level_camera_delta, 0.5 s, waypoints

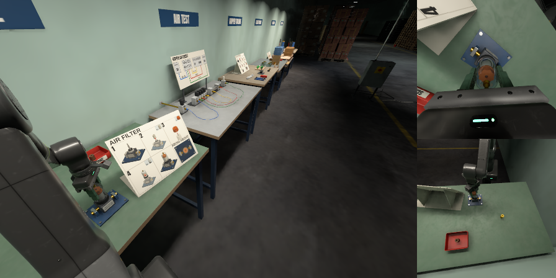R -462 566 411, 0 100 0, 25 0 -97, 46. Base. Camera 677, 0 58 81, 100 0 0

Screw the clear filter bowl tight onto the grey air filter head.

R500501499500621500490 B500500500
